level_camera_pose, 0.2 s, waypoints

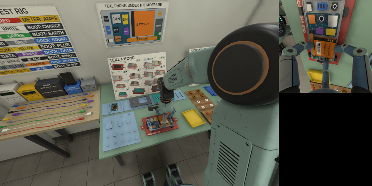R 154 565 332, 10 98 -16, 24 13 96, 57, tips 0 -44 144, 27 17 139, -28 17 137. Base. Head -14 46. Camera 1396, 0 72 70, 100 0 0
R539641333510598484524513596057t500500500i500500500m500500500 B500500500 E500500

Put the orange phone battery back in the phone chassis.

R539642333510598483524514596071t500503498i518508511m493504504 B499500500
